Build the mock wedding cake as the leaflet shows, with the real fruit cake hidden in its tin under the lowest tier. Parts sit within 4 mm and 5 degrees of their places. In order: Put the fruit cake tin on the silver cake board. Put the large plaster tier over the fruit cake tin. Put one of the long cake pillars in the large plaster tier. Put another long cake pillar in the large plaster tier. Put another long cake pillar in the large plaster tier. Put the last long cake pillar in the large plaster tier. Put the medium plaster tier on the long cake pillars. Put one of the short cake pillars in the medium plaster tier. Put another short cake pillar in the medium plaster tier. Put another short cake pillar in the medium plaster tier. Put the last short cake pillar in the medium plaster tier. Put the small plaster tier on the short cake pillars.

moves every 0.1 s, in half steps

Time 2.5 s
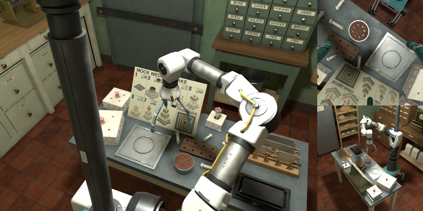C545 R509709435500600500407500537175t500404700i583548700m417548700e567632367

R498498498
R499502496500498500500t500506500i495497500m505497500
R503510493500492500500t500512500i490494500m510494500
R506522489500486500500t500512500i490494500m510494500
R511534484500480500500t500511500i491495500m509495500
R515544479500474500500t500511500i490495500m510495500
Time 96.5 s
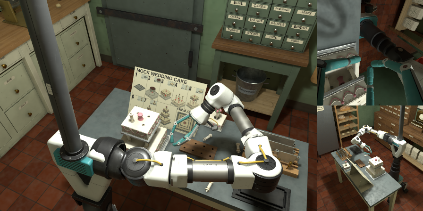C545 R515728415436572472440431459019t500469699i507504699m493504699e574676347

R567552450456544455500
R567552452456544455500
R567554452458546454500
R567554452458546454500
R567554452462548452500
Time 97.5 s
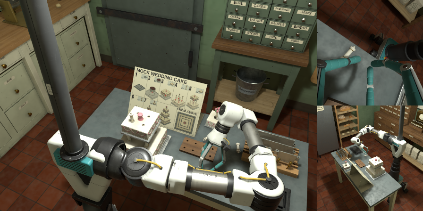C545 R545752395465586461411483542019t500469699i507504699m493504699e571681334

R541570469483532468500
R523564482489518480500
R509544492
hold
hold
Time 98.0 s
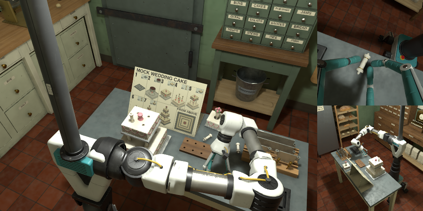C545 R551763391472586458417500556019t500469699i507504699m493504699e571682334

hold
hold
R498510498502500500500
R498522498
R497536496
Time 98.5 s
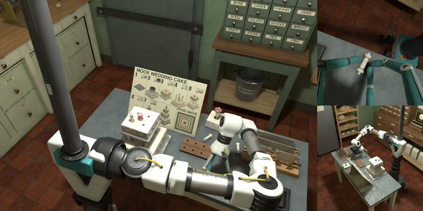C545 R551766391472587459417500556019t500469699i507504699m493504699e571682333

R498542498
R498540498
R498532500
R498520500502502500500
hold
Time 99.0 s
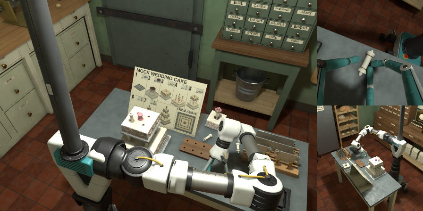C545 R551773391472587459417500556019t500469699i507505699m493504699e572683335

hold
R498498498500500500500
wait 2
Rt500504500i497498500m503498500
hold
Rt500504500i497498500m503498500
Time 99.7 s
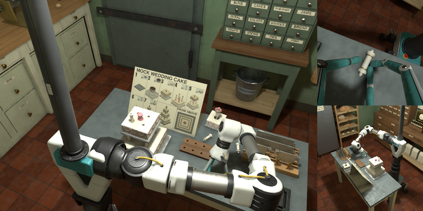C545 R551773391472587459417500556014t500473699i506503699m494503699e572683335

Rt500504500i497498500m504498500
Rt500504500i497498500
Rt500504501
Rt500504500
Rt500502499i494498498m505498498
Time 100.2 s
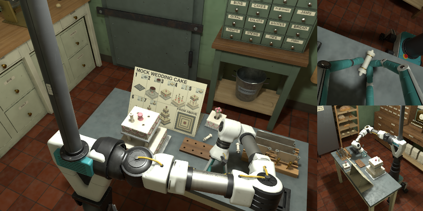C545 R551773391472587459417500556010t500477700i505502700m495502700e572683335

R496486499t500508497i487493494m513493494
R496466499t500514495i479489490m521489490
R488438504507494503500t500515495i478488489m523488489
R476412512515486506500
R457404521526474512500i478489489
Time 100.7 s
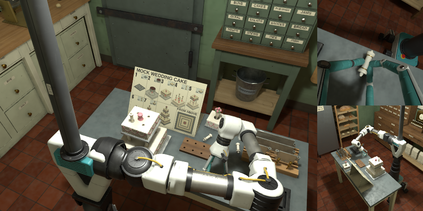C545 R550766391472588461416497554006t500480698i504501699m496501700e571682332

R440410532535464516500
R429422536542456521500
R424430541546452523500
R424432541548452522500
R424432541548452522500
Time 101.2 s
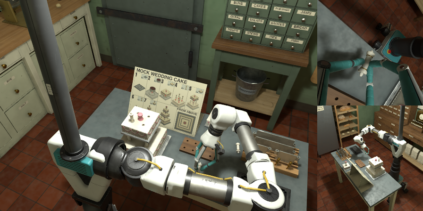C545 R537750400469593479406474523006t500480698i504501699m496501700e569682327

R424434541549452524500
R424436541549452524500
R424436543551452524500
R426436543551452524500
R426436545551452524500
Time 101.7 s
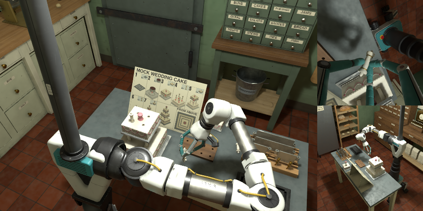C545 R521737410458591499411459479006t500480698i504501699m496501700e568681325

R426438543549452524500
R426436545548452522500
R426438545548452522500
R424438545551452524500
R426438545551452524500
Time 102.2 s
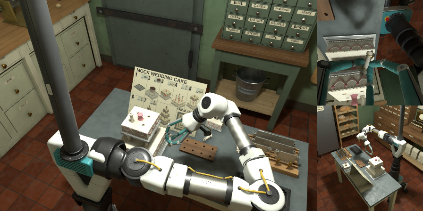C545 R505724421442581511433461437006t500480698i504501699m496501700e570680328

R427438547551452524500
R427440547549452524500
R425440549549452524500
R425440549549454524500
R427448549548454522500
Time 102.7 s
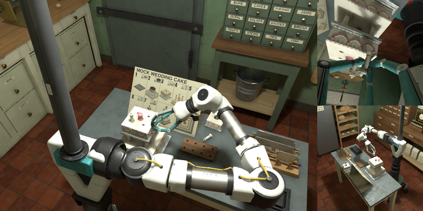C545 R490711431426566514465479409006t500480698i504501699m496501700e572678338

R431466546546456523500
R443492536537466518500e508488547
R463522522524478512500
R483530509
R492524501
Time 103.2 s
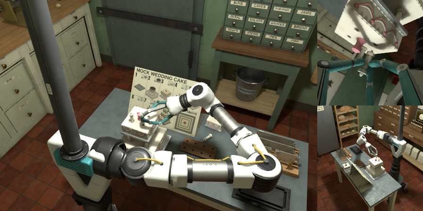C545 R479709437416554510488499401006t500480698i504501699m496501700e574677348

hold
hold
hold
hold
R498500498500500498500
R497504496497500494500
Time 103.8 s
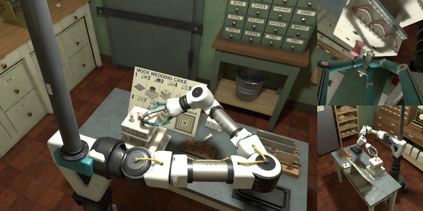C545 R479711438416554510488500401006t500480698i504501699m496501700e574677348

R497508496
R495510497497500494500
R495510497
R498510498
R498512498
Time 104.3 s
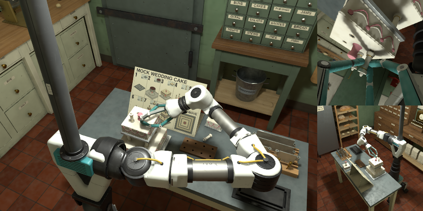C545 R479714437418556509488498401006t500480698i504501699m496501700e574677349

R498512498
R498510498
hold
hold
hold
Rt500493500i504504500m496503500
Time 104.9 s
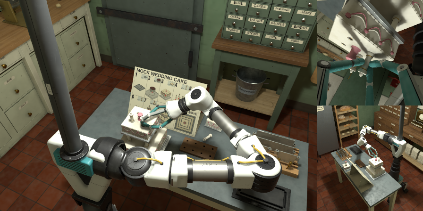C545 R479715437418556509488498401006t500480698i504501699m496501700e574677349

Rt500494500
Rt500494500m497503500
Rt500494500
Rt500496501
hold
Rt500499501
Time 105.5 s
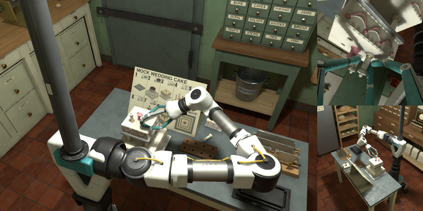C545 R479715437418556509488498401019t500469699i508505699m493504700e574677349

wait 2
R515490491
R534476486
R557450478
R573434476501498494500
R589452489505488479500
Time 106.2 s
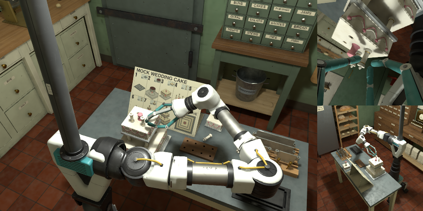C545 R487710434418557509488499401019t500469699i508505699m493504700e573678343

R601488510508480460500
R604528527509472446500e508466558
R602554538510468438500
R598566539511466433500
R596572539511466433500
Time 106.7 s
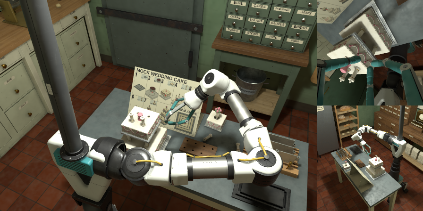C545 R510716438441581501507506400019t500469699i508505699m493504700e574672352

R596574539511468433500
R594574539513468433500
R593576537513468433500
R591578536513468433500
R593578535513468433500e498488527
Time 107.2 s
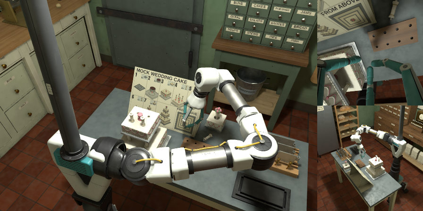C545 R532733446483598499532505405019t500469699i508505699m493504700e574668362

R593580535513468433500e498488523
R593580535513468433500e497496521
R591582534512468435500e501506518
R584588531510470440500e501514520
R573590526510472448500e501520518
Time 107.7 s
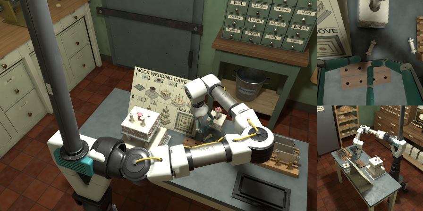C545 R555750454527596508552493415019t500469699i508505699m493504700e573667368

R550584518508480462500e502522514
R528570510e502520510
R509544503
R502522500501498496500
hold
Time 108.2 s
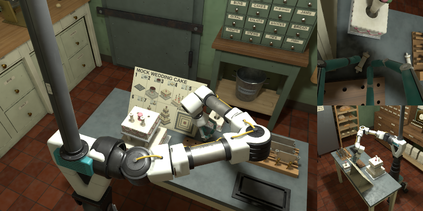C545 R563763457541590514558486420019t500469699i508505699m493504700e573670371

hold
hold
Rt500504500
hold
hold
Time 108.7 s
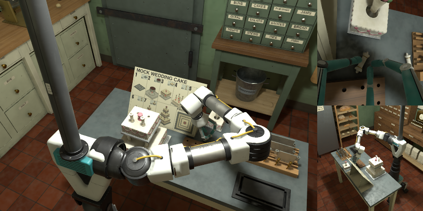C545 R563764456542590515558486420017t500473699i508505699m493504700e573670371

hold
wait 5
R498508500
R498522500500502500500
R498536500
R498542498
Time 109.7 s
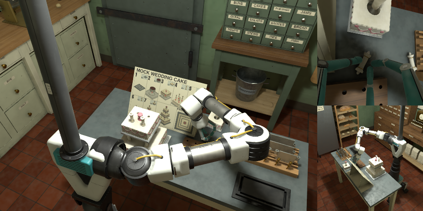C545 R563768457542590514557486419017t500473699i508505699m493504700e573672373

R498538498
R498530498
R498518500
hold
hold
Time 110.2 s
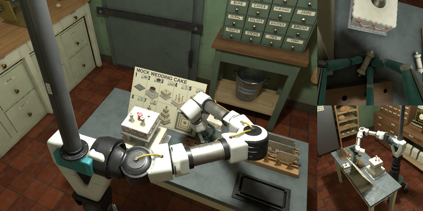C545 R563773456542590514557486419017t500473699i508505699m493504700e573674374

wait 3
Rt500502501i498499500m503499500
Rt500504501i496497500m505497500
Rt500504500
Rt500506500i496497500
Rt500506500
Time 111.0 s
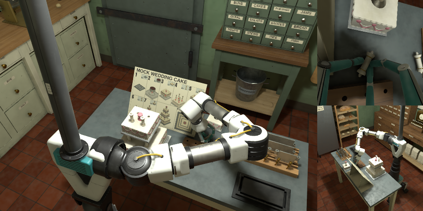C545 R563773457542590514558486419010t500478700i506502700m495503700e573674374

Rt500504499i494497497m507497497
Rt500509496i487493493m514492493
Rt500515494i480488489m522487489
R496486499t500516494i479488489m522487488
R496464499t500515495m522488489
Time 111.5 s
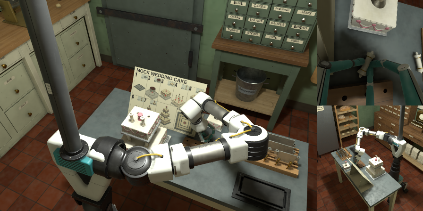C545 R563772457542590514557486419006t500480698i504502699m496502699e573674374

R486432498499500506500
R467402499494502515500
R443384501490506528500e498464490
R417380504484508539500e497462505
R402382506482510550500e493462517
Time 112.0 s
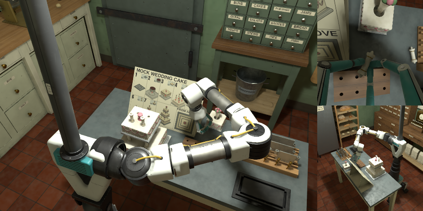C545 R553753457527596508557491418006t500480698i504502699m497502699e573668372

R393384506479510554500e491474530
R391384506477510555500e490476536
R391384504477508555500e490480538
R391384504477510555500
R391386504477510555500
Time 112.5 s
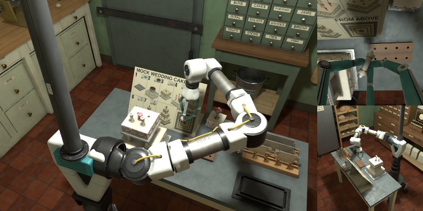C545 R529730457490599492553499415006t500480698i504502699m497502699e570662379

R389392504475510555500
R385400505473510557500
R379408506471510559500
R375414505470510562500e487514545
R371428503468510562500
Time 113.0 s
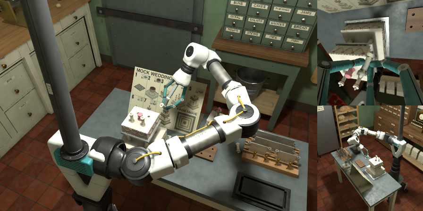C545 R502710457451584477546503411006t500480698i504502699m497502699e567662389

R367448504466510564500
R367478504466510564500
R373510505468510562500
R397536503474508549500
R433552501483506531500
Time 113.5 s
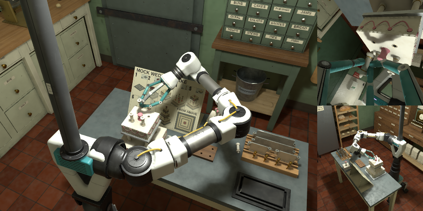C545 R476707457421551465540501409006t500480698i504502699m497502699e566674398

R465548498e499538506
R485532496497502507500
hold
hold
hold
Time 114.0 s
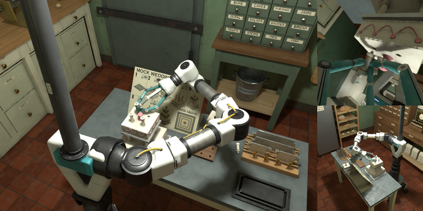C545 R473712457418546465539500408006t500480698i504502699m497502699e565679399

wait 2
R498504500496500501500
R500508502492500503500
R498514502490500504500
R498514500
R498514498
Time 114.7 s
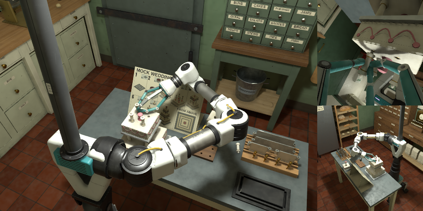C545 R473714458418543463539497408006t500480698i504502699m497502699e565680400

R498512498
R498512498
hold
hold
hold
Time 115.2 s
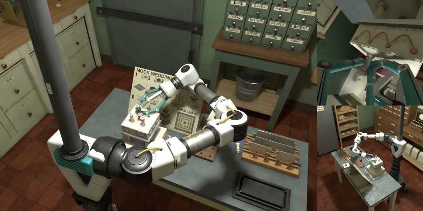C545 R473716457418543463539497408006t500481698i504502699m496502700e565681400

Rt500494500i503502501m496502500
hold
hold
Rt500493500
Rt500494501i501501500
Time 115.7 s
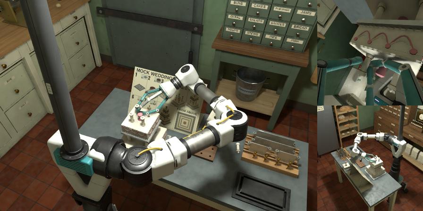C545 R473716457418543463539497408017t500472698i507504700m493504700e565682400

hold
hold
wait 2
R517488503
R537476506
R564448510
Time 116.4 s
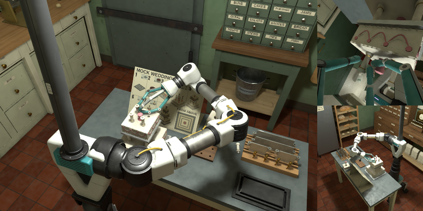C545 R477714458418543463539497408019t500469699i507504700m492504700e565681399

R581430509495502495500
R594440503483506481500e503456491
R601470495470512464500e501452494
R602506489460518454500e501454492
R601528487457520448500
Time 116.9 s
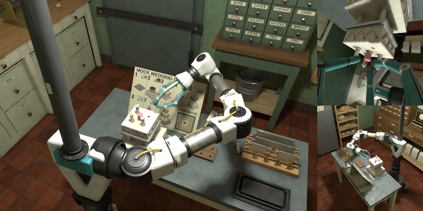C545 R497708458423552462530475408019t500469699i507504700m492504700e566673397

R597540486454522445500
R595544486456524442500
R595544484458526442500
R595544484462530441500
R594544482466532441500
